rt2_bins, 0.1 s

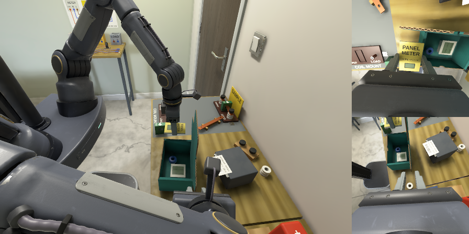R 573 -242 179, 0 67 -74, 100 0 -1, 24. L 502 54 121, 7 0 -100, 2 -100 0, 59. Base. Camera 527 -431 579, -3 77 -64, 100 6 1

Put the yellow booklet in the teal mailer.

0 128 128 128 128 128 128 199 130 109 128 129 128 128 124 128 128 128
